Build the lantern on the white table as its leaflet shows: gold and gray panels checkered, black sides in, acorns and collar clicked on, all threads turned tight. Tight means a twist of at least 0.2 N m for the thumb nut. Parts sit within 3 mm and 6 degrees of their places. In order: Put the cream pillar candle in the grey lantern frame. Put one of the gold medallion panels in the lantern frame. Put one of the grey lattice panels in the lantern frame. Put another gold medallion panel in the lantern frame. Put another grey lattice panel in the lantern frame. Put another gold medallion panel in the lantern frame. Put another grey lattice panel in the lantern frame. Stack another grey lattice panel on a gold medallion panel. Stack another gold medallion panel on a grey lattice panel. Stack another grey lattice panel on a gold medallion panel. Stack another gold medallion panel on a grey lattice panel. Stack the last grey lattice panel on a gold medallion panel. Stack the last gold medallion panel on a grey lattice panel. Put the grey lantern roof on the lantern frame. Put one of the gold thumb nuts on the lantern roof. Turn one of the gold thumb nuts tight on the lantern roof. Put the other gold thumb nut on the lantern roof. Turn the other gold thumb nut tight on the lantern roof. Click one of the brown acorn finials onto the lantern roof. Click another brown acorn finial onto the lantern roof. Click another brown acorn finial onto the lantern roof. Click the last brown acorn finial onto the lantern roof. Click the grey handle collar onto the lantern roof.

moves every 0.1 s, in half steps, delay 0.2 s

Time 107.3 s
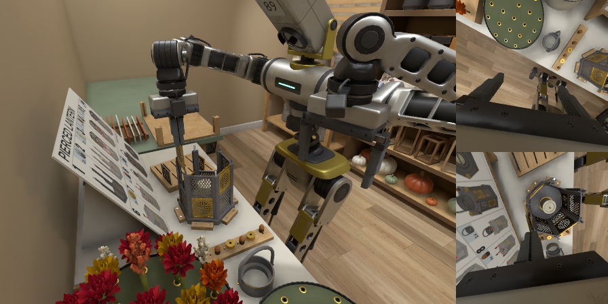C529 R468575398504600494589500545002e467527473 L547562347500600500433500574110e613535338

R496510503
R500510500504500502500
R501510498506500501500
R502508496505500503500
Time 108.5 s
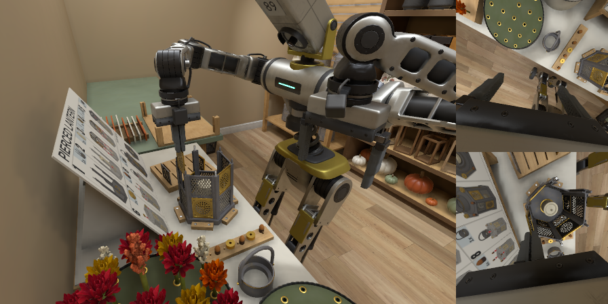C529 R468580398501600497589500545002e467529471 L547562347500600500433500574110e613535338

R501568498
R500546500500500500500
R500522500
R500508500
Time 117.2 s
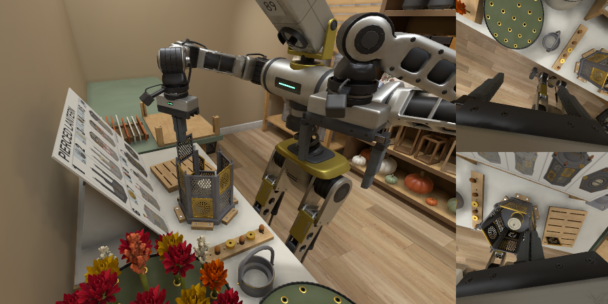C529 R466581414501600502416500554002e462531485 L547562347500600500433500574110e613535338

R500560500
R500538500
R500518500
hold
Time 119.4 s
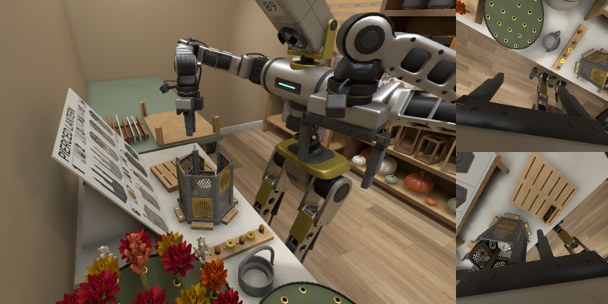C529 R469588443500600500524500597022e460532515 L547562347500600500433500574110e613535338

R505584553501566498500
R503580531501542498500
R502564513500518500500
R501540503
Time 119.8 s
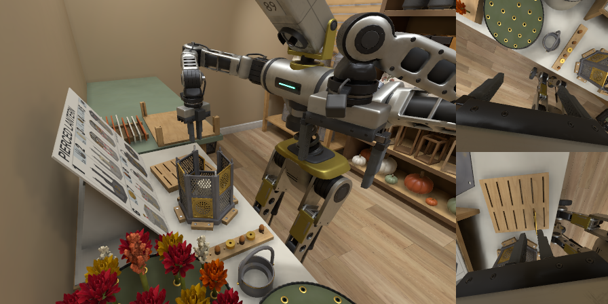C529 R470603457500600500575500566022e462538528 L547562347500600500433500574110e613535338

R500518500
R500506500500500500500
hold
hold
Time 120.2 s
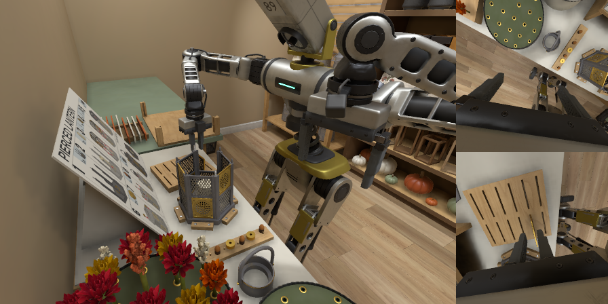C529 R470612459500600500580500560022e462542529 L547562347500600500433500574110e613535338

hold
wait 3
R500514500
R500528500502502501500e496504491
R500530500
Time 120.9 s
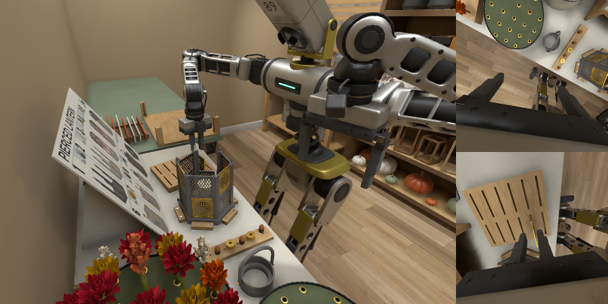C529 R470613459500600500580500560022e462542529 L547562347500600500433500574110e613535338

R500520500
R500510500
R500502500500500500478
R500500500
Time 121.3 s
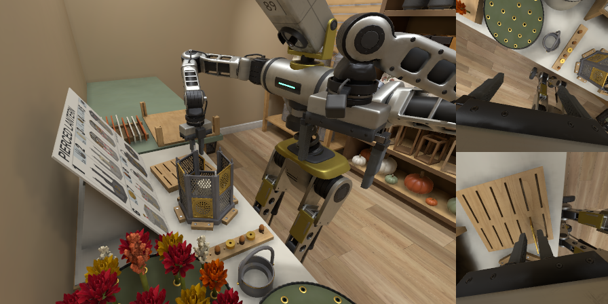C529 R470618459500600500581500559022e461544527 L547562347500600500433500574110e613535338

R500502500
hold
hold
R500478500
R500450500
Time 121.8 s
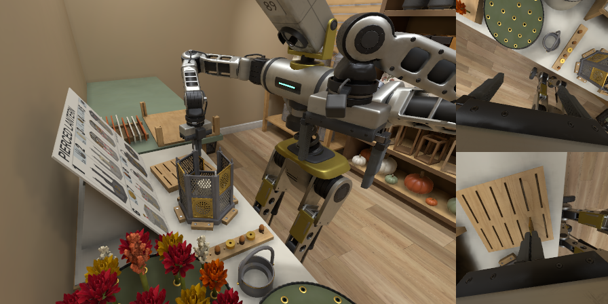C529 R470618459500600500581500559002e462544527 L547562347500600500433500574110e613535338

R500418500
R501396498500498500500
R503388486500490500500e506450494
R506390472499478497500e502448476
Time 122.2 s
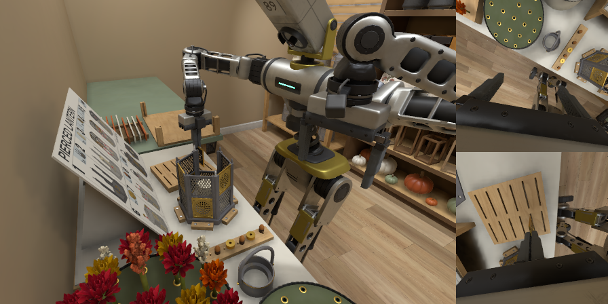C529 R470605459500600500581500559002e462540529 L547562347500600500433500574110e613535338

R513400448497462496500e495452451
R518412426497446496500
R523428408497434496500
R527440401497428494500
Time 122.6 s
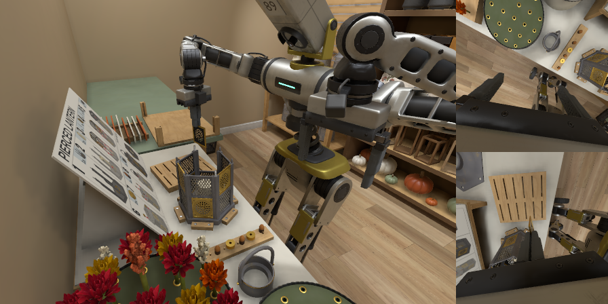C529 R473583450501600499566500575002e463530525 L547562347500600499433500574110e613535338

R526454403497428494500
R523468412497434494500
R515502444497456496500
R506532476498480499500e499510477
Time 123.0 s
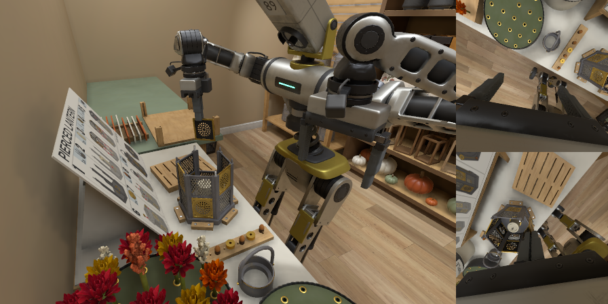C529 R478570430506600499520499598002e461524503 L547562347500600500433500574110e613535338

R500534496
R500518500500500500500
hold
R500502500
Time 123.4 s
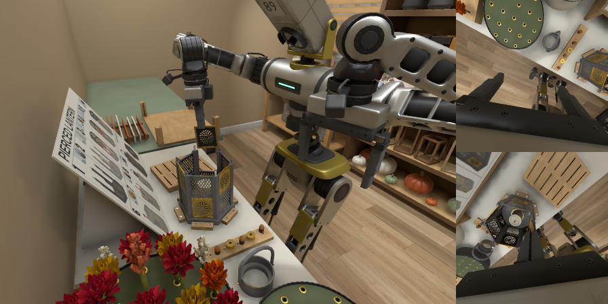C529 R480575425508600500505500600002e461526495 L547562347500600500433500574110e613535338

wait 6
R497500501
R497504501498500499500
R497508501
R499510502
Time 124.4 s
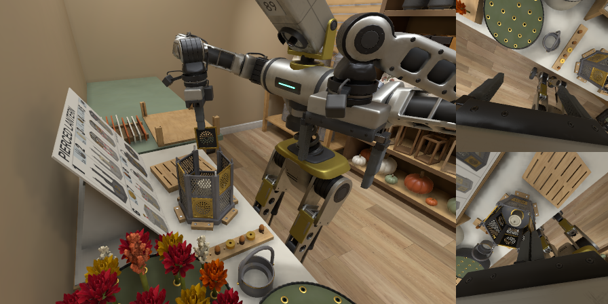C529 R480575425508600500505500600002e461527496 L547562347500600500433500574110e613535338

R497510501
R497510501502500501500
R500510500501500503500
R503508499501500507500
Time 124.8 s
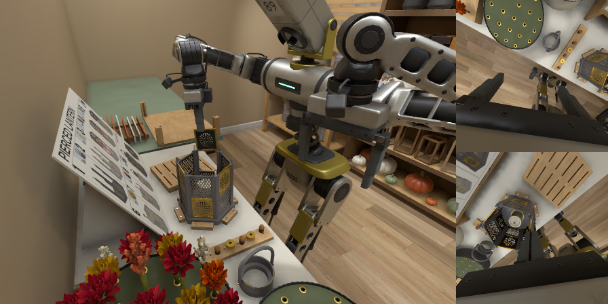C529 R479577425508600499505500600002e461527496 L547562347500600500433500574110e613535338

R505508498500500509500
R504508500501500507500
hold
hold
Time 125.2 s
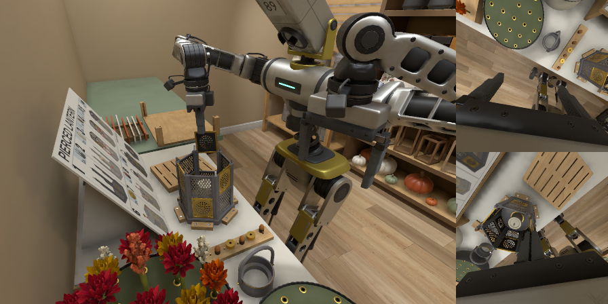C529 R480579425504600500505500600002e461527495 L547562347500600500433500574110e613535338

hold
R503528499501500503500
R503558499500500504500
R503572499500500504500
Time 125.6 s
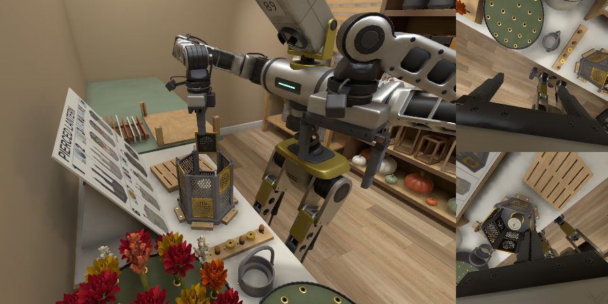C529 R480582425502600500505500600002e461528495 L547562347500600500433500574110e613535338

R502566501
R500546500
R500522500
R500508500
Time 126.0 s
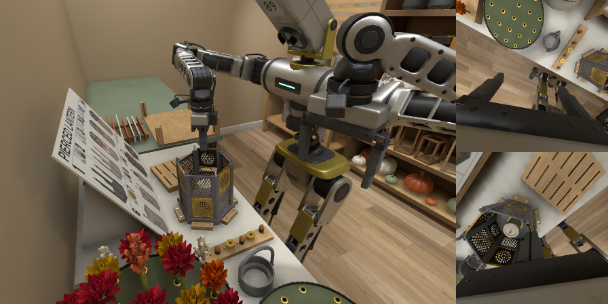C529 R481595425500600500505500600002e459534493 L547562347500600500433500574110e613535338

hold
hold
R500502500501500498520
R500496500
R500472500500500500500
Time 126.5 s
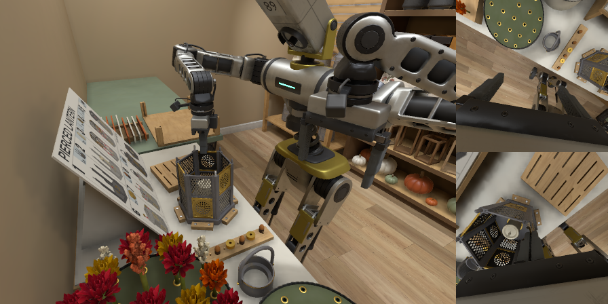C529 R481596425500600500505500600002e459534493 L547562347500600500433500574110e613535338

R496438503499500502504
R485410515e510452519
R467398530500500504510
R438418555501500510500
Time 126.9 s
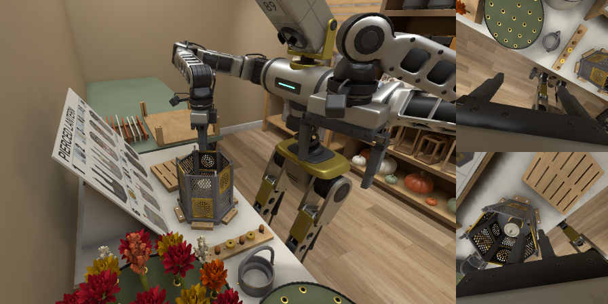C529 R480590425500600500505500600026e460532494 L547562347500600500433500574110e613535338

R411454574502500513509
R395492579501500514500
R389520573501500514507
R386544558502500513500e503524557
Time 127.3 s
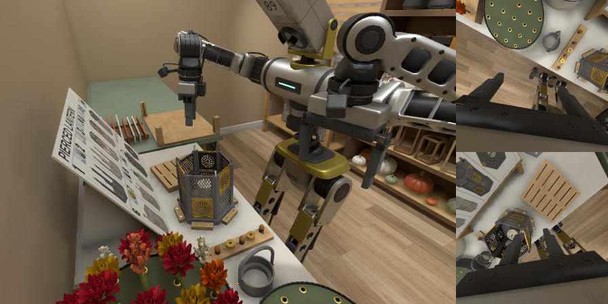C529 R465573437492600500505501600045e461526511 L547562347500600500433500574110e613535338

R384558546502500513506e500528537
R385566535502500513500
R387574527500500512506
R389580519501500510500
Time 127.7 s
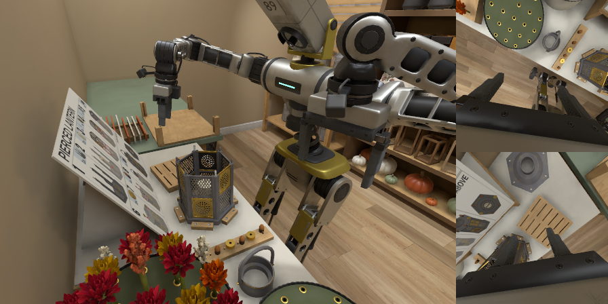C529 R443580448484599500505500600058e461530519 L547562347500600500433500574110e613535338

R389582514501500510505
R390584513501500510500
R392584514500500509504
R396582511500500509500
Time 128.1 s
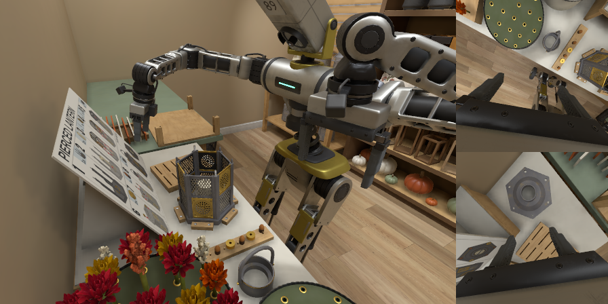C529 R419597453478598501506500600069e459539518 L547562347500600500433500574110e613535338

R407580508500500509500
R436574504
R467564502500498504500
R488542498500498504500
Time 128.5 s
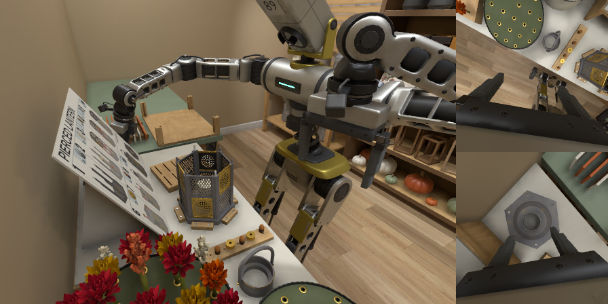C529 R397614456473596502506500600073e458548509 L547562347500600500433500574110e613535338

R496520498
R501506498
hold
hold
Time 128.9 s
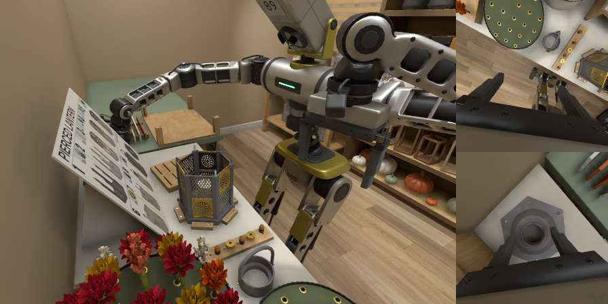C529 R393623456471596502505500600073e458553506 L547562347500600500433500574110e613535338

hold
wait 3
R501518498
R501534498
R501538498
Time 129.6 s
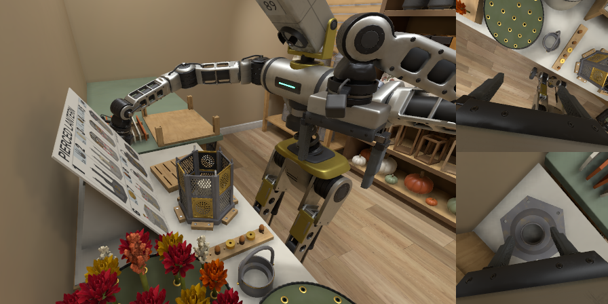C529 R393624456470596502505500600073e458553506 L547562347500600500433500574110e613535338

R500530500
R498516499
R500506500500502500471
R500502500
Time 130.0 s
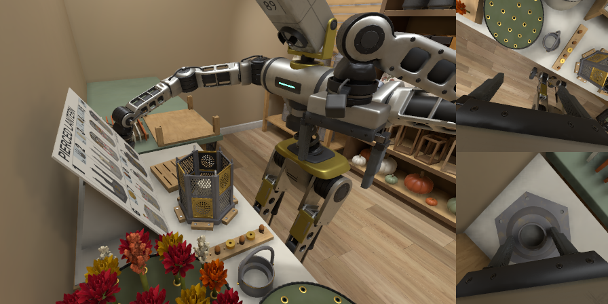C529 R393631456471596502505500600073e458557504 L547562347500600500433500574110e613535338

R500502500500500500500
hold
hold
R500474500
R500440500
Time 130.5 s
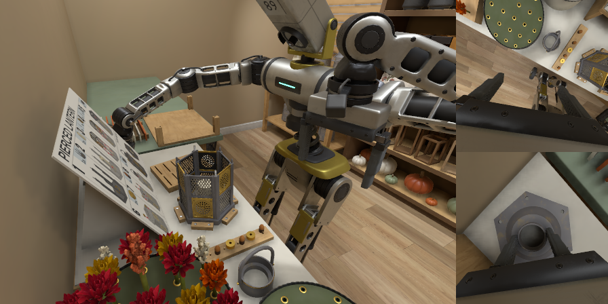C529 R393631456471596502506500600057e458557503 L547562347500600500433500574110e613535338

R498400499
R500378500
R500368500e503434515
R500366500
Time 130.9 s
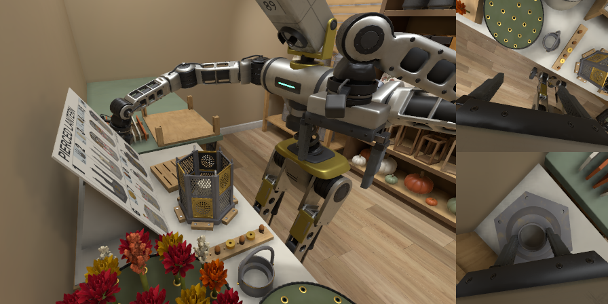C529 R393620456471596502506500600057e457552506 L547562347500600500433500574110e613535338

R500364500
R500364500
R501366498
R501368498
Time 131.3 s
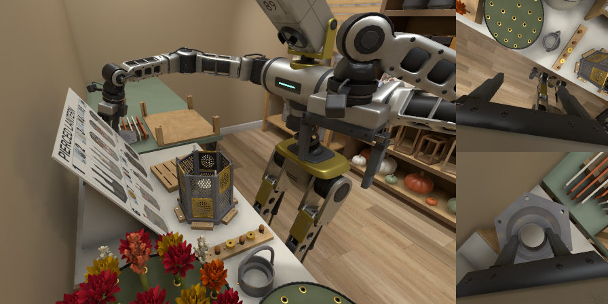C529 R393591456471596502506500600057e458538508 L547562347500600500433500574110e613535338

R510368494
R525374491
R557392483
R588414478500498500500
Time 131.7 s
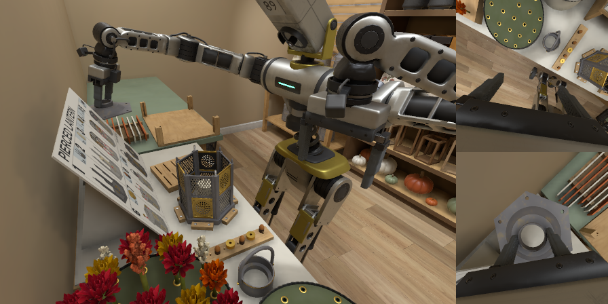C529 R395559455471596502506500600057e461523502 L547562347500600500433500574110e613535338

R609444471
R621470466500498500500e515474535
R628490463500498500500e512480527
R629502461e512482516
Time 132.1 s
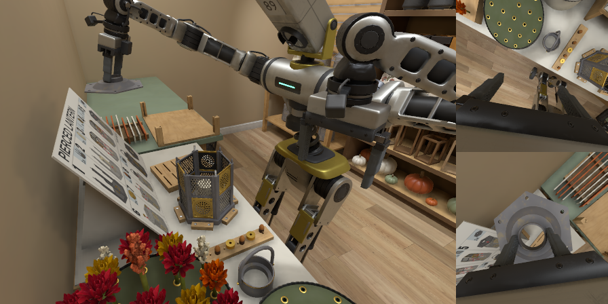C529 R411543451470595501505500600057e464517506 L547562347500600500433500574110e613535338

R625512455499498497500e515474501
R623522447e513472484
R616532438499498497500e508480465
R608542432500496500500
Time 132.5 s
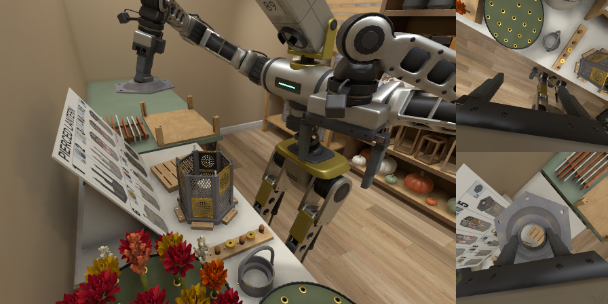C529 R438543443470595501503500600057e467512510 L547562347500600500433500574110e613535338

R599552424
R591560418499498497500
R583568416499498497500
R575576418498496499500e512512411
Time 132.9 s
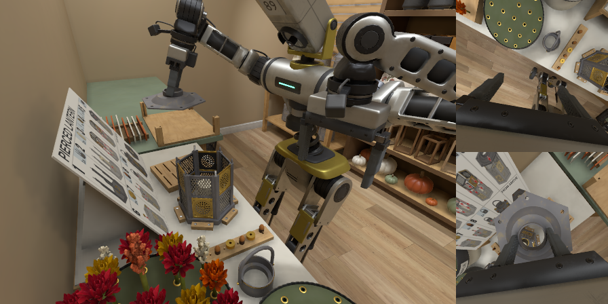C529 R461551429469595500501500600057e468509499 L547562347500600500433500574110e613535338

R562584429
R547588444500498500500
R529582464
R514568483
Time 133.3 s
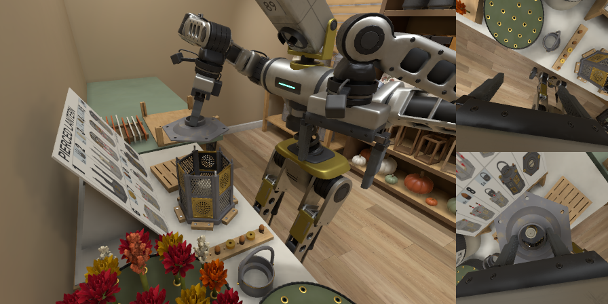C529 R478567412470595500499500600057e471512481 L547562347500600500433500574110e613535338

R505542496
R503520499
hold
hold
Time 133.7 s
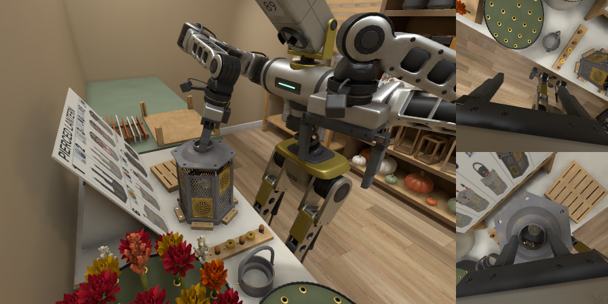C529 R482582407470595500499500600057e471518473 L547562347500600500433500574110e613535338

hold
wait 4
R499500502
hold
R499502502
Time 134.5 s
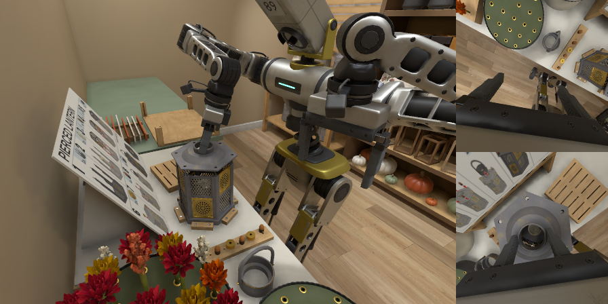C529 R482582407470595500499500600057e471518473 L547562347500600500433500574110e613535338

R499504502
R500506500
R500508500
R500510500
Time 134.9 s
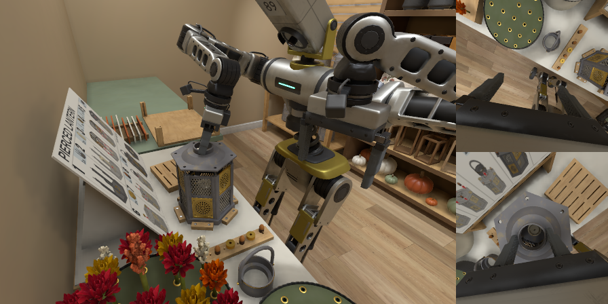C529 R482583407470595500499500600057e470518473 L547562347500600500433500574110e613535338

R502512501
R502512501
R500510500
R500510500
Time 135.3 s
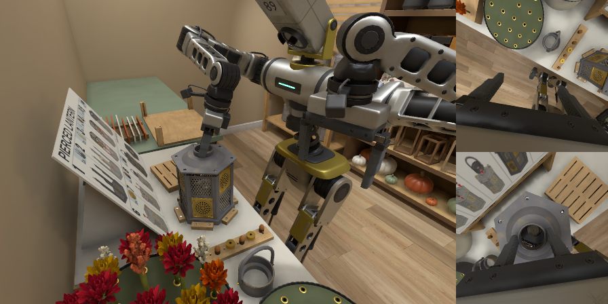C529 R482586407470595500499500600057e470520473 L547562347500600500433500574110e613535338

R500508500
R500508500
R500506500
hold
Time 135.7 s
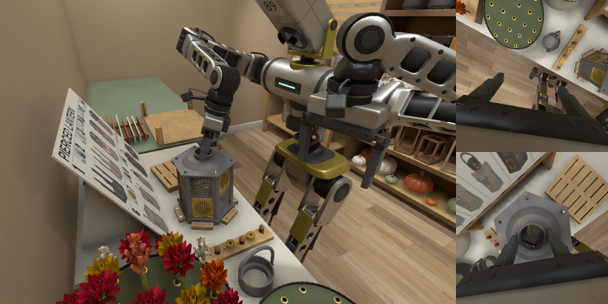C529 R482588407470595500499500600057e470521472 L547562347500600500433500574110e613535338

hold
R500500500498500499513 L492506507500478500495
R500494500 L482514515500454500484
R500472500 L470524525500430500500
